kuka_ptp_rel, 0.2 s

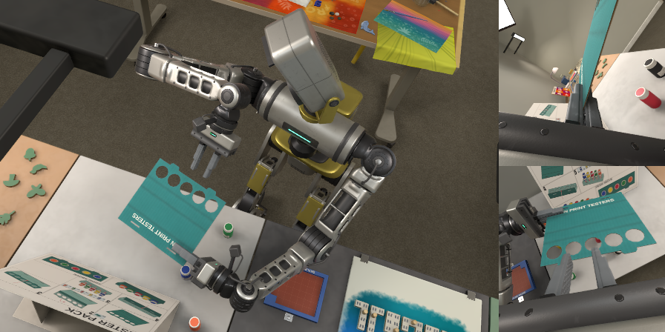R joints 121 44 -75 126 -89 101 81, 388 -139 335, 64 0 -77, 0 -100 0, 29. L joints 51 -3 -16 62 -85 74 -134, 557 -86 212, 1 -100 0, -38 0 -92, 1. Torso joints 339. Base. Camera 781 193 1240, -45 -23 -86, -57 82 8

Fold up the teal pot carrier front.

R: PTP_REL {A1 -4.46, A2 1.03, A3 -1.69, A4 2.95, A5 -0.30, A6 -1.68, A7 2.20}
R: GRIP(30.7)
L: PTP_REL {A1 0.04, A2 0.18, A3 -0.27, A4 0.15, A5 0.02, A6 -0.12, A7 -15.05}
L: GRIP(0.0)
